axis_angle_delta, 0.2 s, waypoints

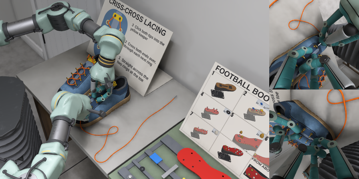R 467 -23 88, 18 63 -76, -77 -39 -50, 8, tips 0 24 113, 6 3 144, -5 3 144. L 507 4 115, -32 -17 -93, -72 -59 36, 22, tips 0 -29 103, 12 -7 146, -12 -7 147. Base. Camera 543 -878 1000, 9 71 -70, 99 -13 0

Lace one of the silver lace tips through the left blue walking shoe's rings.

right position: 0.4 0.0 -0.8; rotation: 0.95 0.06 0.29 8.6; gripper: 1.5; thumb: 0.0 0.0 0.1; index: -1.6 -0.2 -0.9; middle: 1.7 -0.2 -1.0
left position: 0.2 -0.1 -0.1; rotation: 0.77 0.58 0.26 12.1; gripper: 2.1; thumb: 0.0 0.1 -0.2; index: 0.0 0.0 0.0; middle: 0.0 0.0 0.0
base: 0.0 0.0 0.0
